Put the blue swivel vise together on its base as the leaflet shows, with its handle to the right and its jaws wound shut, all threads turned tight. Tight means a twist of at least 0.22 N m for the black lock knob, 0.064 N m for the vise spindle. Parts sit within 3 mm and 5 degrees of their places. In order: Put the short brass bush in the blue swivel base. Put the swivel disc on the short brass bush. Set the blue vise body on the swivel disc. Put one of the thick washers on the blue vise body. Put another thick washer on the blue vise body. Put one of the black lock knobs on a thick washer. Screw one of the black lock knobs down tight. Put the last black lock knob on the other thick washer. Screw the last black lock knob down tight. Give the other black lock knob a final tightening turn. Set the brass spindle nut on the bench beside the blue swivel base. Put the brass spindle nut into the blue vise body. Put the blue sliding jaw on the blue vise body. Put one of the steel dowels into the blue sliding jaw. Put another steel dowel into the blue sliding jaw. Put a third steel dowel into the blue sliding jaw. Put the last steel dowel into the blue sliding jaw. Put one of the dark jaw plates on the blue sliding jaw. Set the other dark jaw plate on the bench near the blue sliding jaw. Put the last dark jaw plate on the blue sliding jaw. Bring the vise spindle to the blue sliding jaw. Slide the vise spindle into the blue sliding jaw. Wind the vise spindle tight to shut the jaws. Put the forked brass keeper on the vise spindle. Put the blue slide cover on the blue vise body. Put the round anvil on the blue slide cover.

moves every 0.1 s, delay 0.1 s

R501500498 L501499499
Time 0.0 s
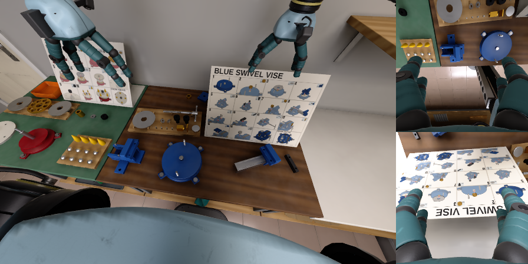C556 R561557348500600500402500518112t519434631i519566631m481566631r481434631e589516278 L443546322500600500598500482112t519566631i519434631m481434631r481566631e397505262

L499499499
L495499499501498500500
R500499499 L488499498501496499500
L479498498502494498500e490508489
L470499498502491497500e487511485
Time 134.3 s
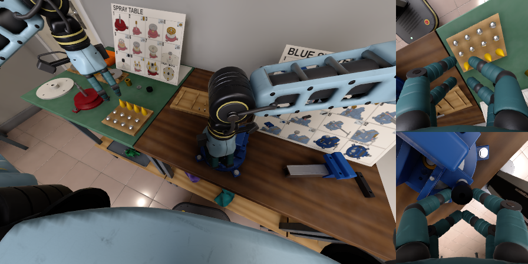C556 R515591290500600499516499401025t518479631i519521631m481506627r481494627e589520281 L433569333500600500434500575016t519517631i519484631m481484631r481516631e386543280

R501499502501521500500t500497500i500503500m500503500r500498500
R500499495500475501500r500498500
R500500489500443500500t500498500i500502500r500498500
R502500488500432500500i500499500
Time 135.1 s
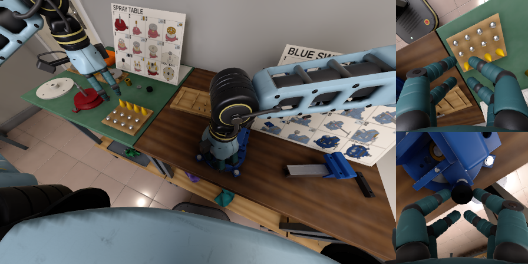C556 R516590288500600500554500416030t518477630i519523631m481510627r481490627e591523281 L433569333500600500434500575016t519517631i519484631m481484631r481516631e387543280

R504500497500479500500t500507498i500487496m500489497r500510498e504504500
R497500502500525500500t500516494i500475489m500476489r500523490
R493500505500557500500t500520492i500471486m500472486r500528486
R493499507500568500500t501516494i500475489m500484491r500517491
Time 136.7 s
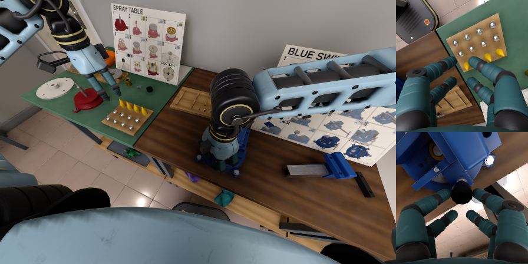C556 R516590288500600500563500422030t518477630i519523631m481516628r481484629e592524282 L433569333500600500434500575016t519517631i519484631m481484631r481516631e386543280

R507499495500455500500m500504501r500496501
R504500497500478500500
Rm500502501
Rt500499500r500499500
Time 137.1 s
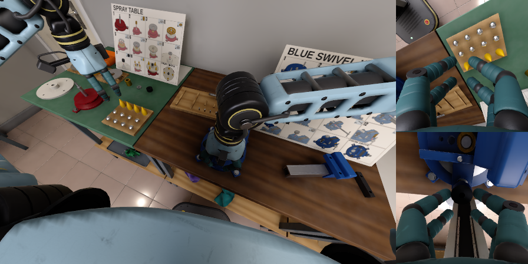C556 R518591286500600499596500473031t518477631i519524631m481522630r481478631e594527282 L433569333500600500434500575016t519517631i519484631m481484631r481516631e386543280

hold
R500499499500504500500t500504500i500496500m500496500r500504500
R497499501500525500500
R494500503501548500500i500496500
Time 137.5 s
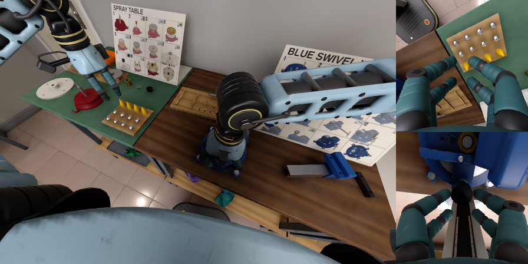C556 R518591286500600499596500474032t518476631i519524631m481523631r481477631e594527282 L433569333500600500434500575016t519517631i519484631m481484631r481516631e386543280

R492500505501564500500t500505498i500493498m500493498r500506498
R493500507500569500500t500514495i500479492m500480492r500519492e489484498
R495499509500570500500t500520491i500469485m500471485r500528486
R497499510500571500500t500514495i500478491m500483492r500516493
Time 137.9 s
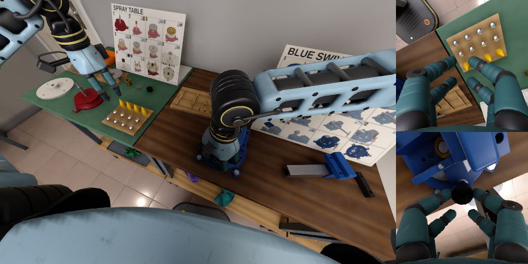C556 R516591288500600500557500418025t518480631i519521631m481514629r481486629e591523282 L433569333500600500434500575016t519517631i519484631m481484631r481516631e387543280

R500499510501571500500t500504499i500493498m500504502r500496502
R502499508501563500500t500498501i500502501m500513505r500488505
R501498502500521500500t500496500i500504500m500514504r500487504
R500499494500474500500t500497500i500503500m500511503
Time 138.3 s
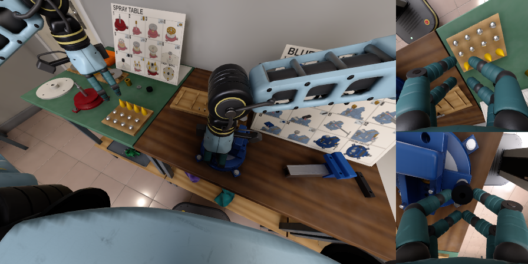C556 R515591292500600500474500403026t518479631i519522631m481509627r481491627e589518280 L433569333500600500434500575016t519517631i519484631m481484631r481516631e386543280

R500499490500443500500r500494501
R502499488500432500500i500499500m500504501r500496501e505512504
R504499488500430500500i500499500m500504501r500496501e507512503
R506499489500429500500t501504500i500496500m500500501r500500501e509513502
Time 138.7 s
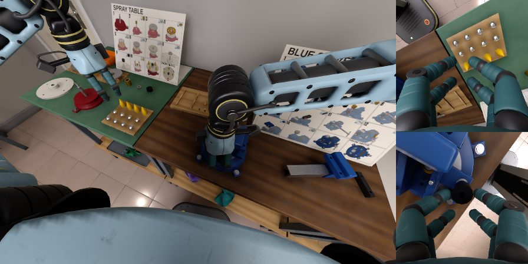C556 R515590290500600500512500401032t518477631i519524631m481519630r481481630e590521281 L433569333500600500434500575016t519517631i519484631m481484631r481516631e387543280

R509499490500429501500i500496501e511515501
R509499493500438501500t501500500i500499500m500499500r500500501
R504500497500479500500t500508497i500485495m500485495r500515495
R497500501501525500500t500518493i500471487m500473487r500527487
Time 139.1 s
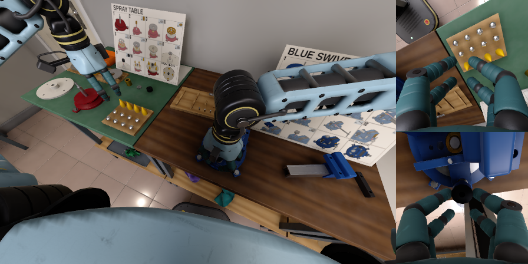C556 R518590287500600500589500454028t519478631i519523632m481520631r481480631e594526282 L433569333500600500434500575016t519517631i519484631m481484631r481516631e387543280

R493500504500557500500t500522490i500467483m500470483r500531483
R493500507500568500500t500519492i500471486m500482490r500518490
R495499509500571500500t500518494i500473488m500488495r500512495e490484497
R497499510500571500500t500512497i500480493m500492497r500508497e491482495
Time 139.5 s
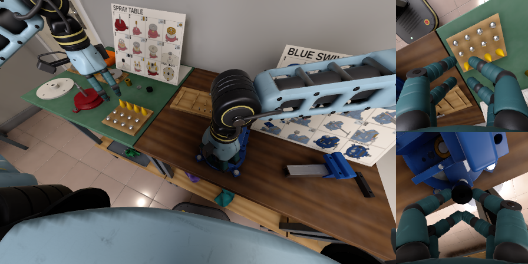C556 R516590288500600500557500418024t519480630i519520631m481505625r481495625e591524282 L433569333500600500434500575016t519517631i519484631m481484631r481516631e386543280

R499499510501571500500t500504499i500493498m500497499r500503499
R501500509501562500500t500499500i500501500m500501499r500499499
R501500502500521500500t500497499i500503499m500502499r500498499
R500500495500475500500r500498499
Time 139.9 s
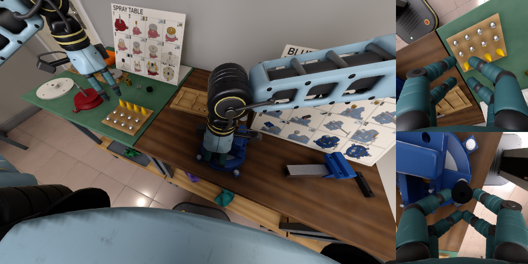C556 R515590292500600500474500403026t519479630i519521631m481507626r481493627e588518280 L433569333500600500434500575016t519517631i519484631m481484631r481516631e386543280

R500499489500443500500t500499500i500501500
R502499488500432500500i500499500
R504500488500429500500t500502500m500504501r500496501
R507500489500429500500t500502501i500496500m500511505r500489505e510514502
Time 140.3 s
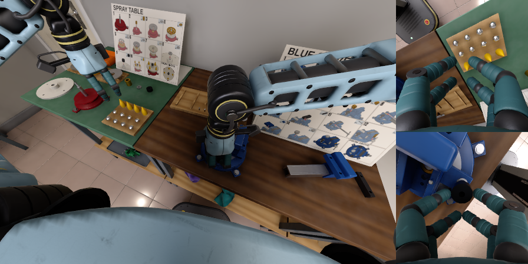C556 R515590290500600500523500403031t519477630i519524630m481508625r481492626e590521281 L433569333500600500434500575016t519517631i519484631m481484631r481516631e387543280

R509500490500430501500t500502501i500501500e511514500
R509500493500438501500t500503501m500508504e511512499
R503500497500479500500t500504499i500493498m500497500r500503500
R497500501500525500500t500513495i500477492m500480492r500520492
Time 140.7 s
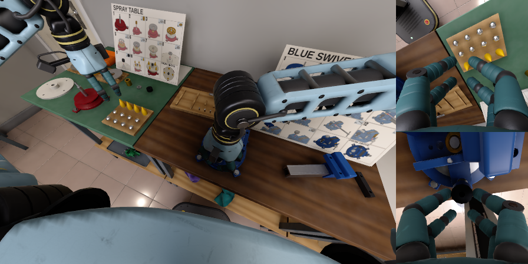C556 R517590287500600500589500454029t519478631i519523631m481517630r481482630e594526282 L433569333500600500434500575016t519517631i519484631m481484631r481516631e386543280

R493500504500557500500t500521490i500466484m500469483r500532483
R493499507500568500500t500519492i500470486m500476487r500524487
R495499509500571500500t500517494i500473489m500486493r500514493
R497499510500571500500t500511496i500481493m500491496r500509496e491483496
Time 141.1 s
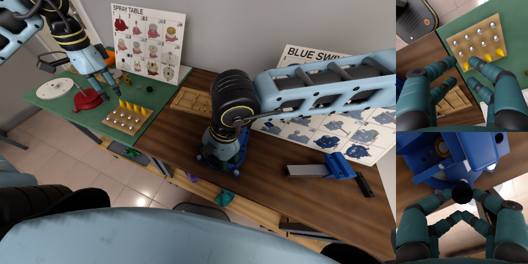C556 R516590288500600500557500418024t519481630i519520630m481505626r481495626e591524282 L433569333500600500434500575016t519517631i519484631m481484631r481516631e386543280

R500499510501571500500t500504499i500493498m500497499r500503499
R502499508501562500500t500499500i500501500m500501500r500499500
R501499502501521500500t500497500i500503500m500503500r500497500
R500499495500475500500
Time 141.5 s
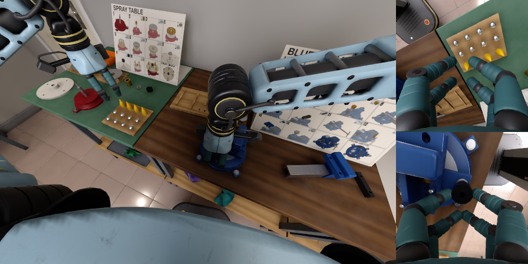C556 R515591292500600500474500403026t519479630i519521630m481506627r481493627e589518280 L433569333500600500434500575016t519517631i519484631m481484631r481516631e386543280

R500500490500443500500
R502500488500432500500i500499500
R504500488500429500500m500507501r500493501
R506500489500429500500t500503501i500497500m500511504r500490504e509514502
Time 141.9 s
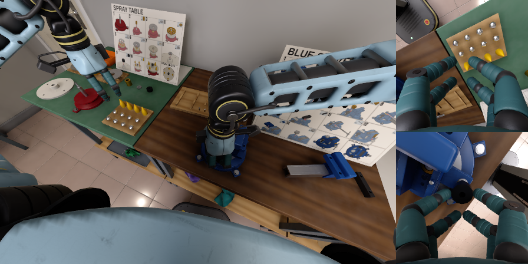C556 R515591290500600500523500403030t519477630i519524630m481508626r481491627e590522281 L433569333500600500434500575016t519517631i519484631m481484631r481516631e387543280

R509500490500430500500i500497500m500510504e510513500
R509500493500438500500i500501501
R504499497500479500500t500503499i500493498m500495499r500505499
R497500501500525500500t500513495i500479492m500480492r500520492
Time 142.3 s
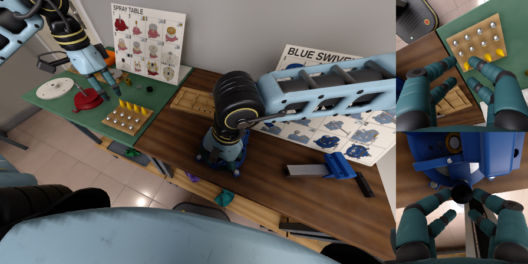C556 R518590287500600500589500454029t519478631i519523631m481518630r481482630e593526282 L433569333500600500434500575016t519517631i519484631m481484631r481516631e387543280

R493500504500557500500t500521490i500467484m500469484r500530484
R493500507500568500500t500518492i500472487m500478488r500522488e489483498
R495499508500571500500t500516494i500474490m500487494r500513494e490483497
R497499509500571500500t500511497i500482494m500492497r500508497e492484496
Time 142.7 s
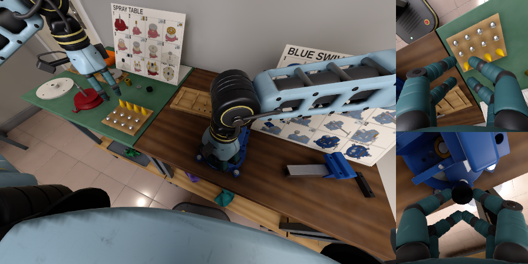C556 R516591288500600500557500418024t519480630i519521630m481505626r481495626e591524282 L433569333500600500434500575016t519517631i519484631m481484631r481516631e386543280

R500499510501571500500t500504499i500494498m500497499r500503499
R501499509501563500500t500499500i500501500m500501500r500499500
R500499502501521500500t500497500i500503500m500503500r500497500
R500499494500474500500
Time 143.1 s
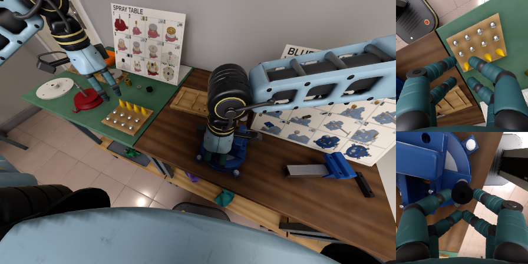C556 R515591292500600500474500403026t519479630i519522630m481507627r481494627e588518280 L433569333500600500434500575016t519517631i519484631m481484631r481516631e386543280

R501500489500443500500m500501499r500499499
R503500488500432500500i500499500
R504500489500430500500e509513503
R506500489500429500500t500503501i500496501m500511505r500489505
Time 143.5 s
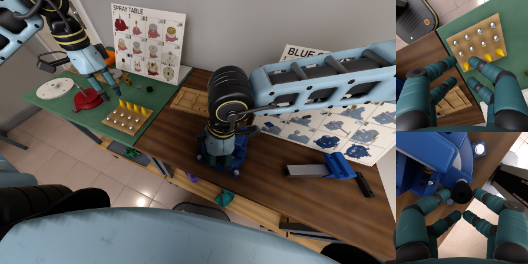C556 R515590290500600500512500401031t519477630i519524630m481508626r481492627e590522281 L433569333500600500434500575016t519517631i519484631m481484631r481516631e387543280

R508500490500429500500
R509500493500438500500t500504500i500496500
R504500497500479500500i500492497m500495499r500505499
R497500501500525500500t500512495i500479492m500480492r500520492
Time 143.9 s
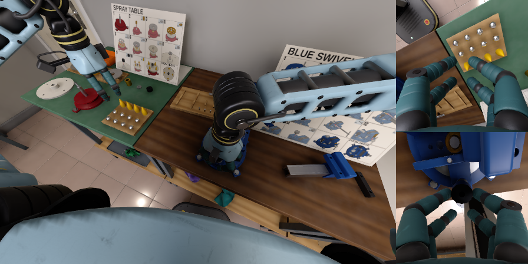C556 R517590287500600500589500454028t519478631i519522632m481517631r481483631e593527282 L433569333500600500434500575016t519517631i519484631m481484631r481516631e387543280

R493499505500557500500t500514494i500477490m500477489r500523489e490486499
R493499507500568500500t500510496i500484494m500489495r500511495e489483498
R495499509500571500500t500508498i500486495m500497499r500503499e491483497
R497499510501571500500t500505499i500490497m500498500r500502500
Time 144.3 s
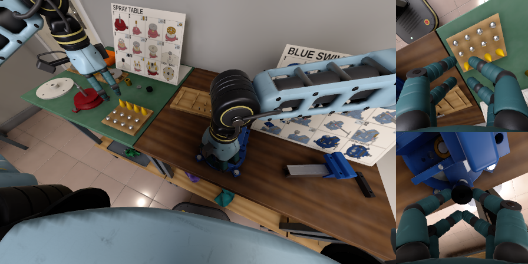C556 R516591288500600500557500418025t518480630i519520631m481506626r481494627e591523282 L433569333500600500434500575016t519517631i519484631m481484631r481516631e386543280

R500499510501571500500t500502500i500496499m500499500r500501500
R501499509501562500500t500499500i500501500m500500499r500500499
R501499503500521500500t500498499i500503500m500502499r500498499
R500499495500475500500t500497500i500503500m500503500r500497500
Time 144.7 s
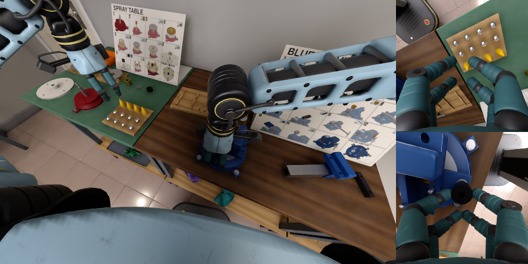C556 R515591292500600500474500403027t518478631i519522631m481507627r481493628e589518280 L433569333500600500434500575016t519517631i519484631m481484631r481516631e386543280

R500499490500443500500t500498500m500502500r500498500
R502500487500432501500t500501500m500505501r500495501
R505500488500429501500t500501500i500499500m500510502r500490502e508514502
R507500489500429500500i500499500m500512503r500488503
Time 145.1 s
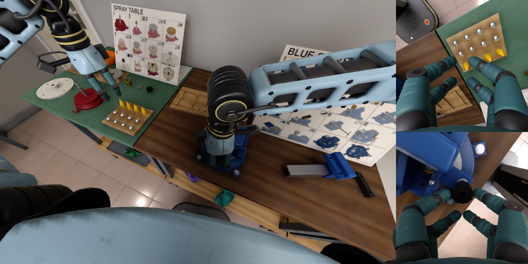C556 R515590290500600500512500401032t518476630i519524631m481509627r481491627e590522282 L433569333500600500434500575016t519517631i519484631m481484631r481516631e387543280

R509500491500429500500t500500501m500510503r500490503
R509500492500434500500r500493502
R507500495500455500500m500504501
R504500497500478500500
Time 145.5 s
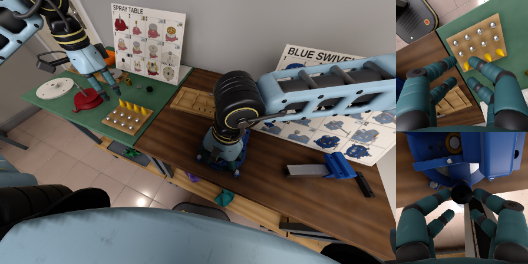C556 R517590287500600500585500447031t518477631i519524631m481520630r481480630e594527282 L433569333500600500434500575016t519517631i519484631m481484631r481516631e387543280

hold
hold
hold
R497500501500525500500t500504500i500496500m500496501r500504501
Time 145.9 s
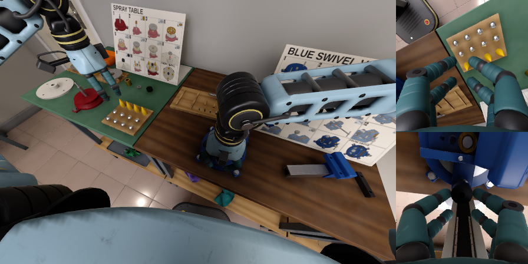C556 R518590286500600500597500474031t518477631i519524631m481523630r481477631e595528282 L433569333500600500434500575016t519517631i519484631m481484631r481516631e386543280

R493500503500549500500t500507498i500490497m500491498r500509498e491487500
R492499505500566500500t500516494i500476491m500477491r500523491
R493499507501570500500t500524489i500465482m500467482r500533482
R495499509501570500500t500521491i500468484m500476487r500524487
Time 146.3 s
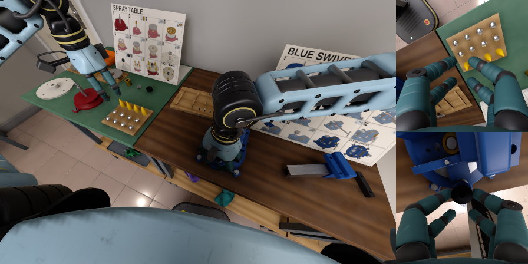C556 R517591287500600500580500441026t518479631i519521631m481518630r481482630e592525282 L433569333500600500434500575016t519517631i519484631m481484631r481516631e386543280

R497499510501570500500t500514495i500478491m500491496r500509496
R500499510500571500500t500504499i500492498m500499500r500501500
R502499509500563500500t500498500i500501500m500504502r500496502e495485494
R501499502500521500500t500497500i500503500m500506501r500494501
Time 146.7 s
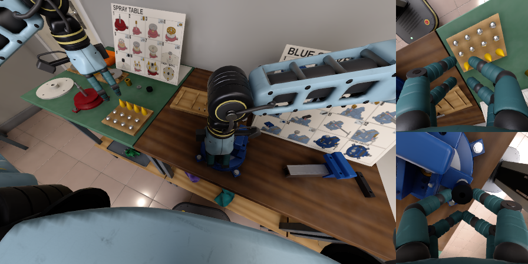C556 R515591291500600500494500400024t518480630i519521631m481506625r481494626e589520281 L433569333500600500434500575016t519517631i519484631m481484631r481516631e386543280

R500499494501474500500m500505501r500495501
R500499489501443500500
R502500488500432500500i500499500
R504500488500430500500i500499500
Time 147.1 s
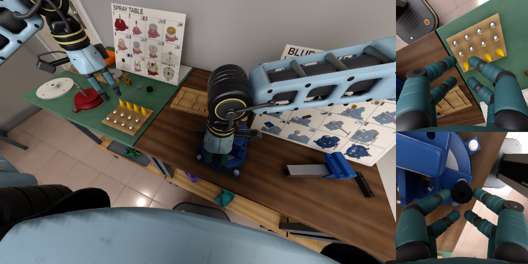C556 R515590291500600500491500400030t518477630i519523631m481511627r481489627e589520281 L433569333500600500434500575016t519517631i519484631m481484631r481516631e387543280

R507500489500429500500t500503500i500496500m500508504r500492504
R509500491500429500500t500503501e511514501
R509500493500438500500t500504501e510512500
R503500497500479500500t500508498i500487496m500490497r500510497e503503500
